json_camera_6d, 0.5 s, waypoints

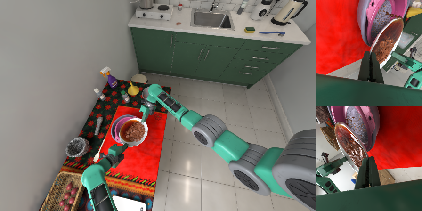R -109 120 752, -37 86 35, 56 -10 83, 4. L -198 252 682, 34 -20 92, 15 -95 -27, 4. Base. Camera 853, 0 -47 -88
{"right": {"position": [-0.109, 0.120, 0.752], "rotation": [-0.745, -0.498, 0.443, 0.556, -0.098, 0.825], "gripper": 0.004}, "left": {"position": [-0.198, 0.252, 0.682], "rotation": [-0.928, -0.229, 0.295, 0.149, -0.952, -0.268], "gripper": 0.004}, "base": [0.000, 0.000, 0.000]}

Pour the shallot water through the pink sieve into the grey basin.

{"right": {"position": [-0.109, 0.120, 0.751], "rotation": [-0.749, -0.487, 0.450, 0.562, -0.106, 0.820], "gripper": 0.000}, "left": {"position": [-0.199, 0.251, 0.681], "rotation": [-0.922, -0.224, 0.315, 0.146, -0.957, -0.252], "gripper": 0.000}, "base": [0.000, 0.000, 0.000]}
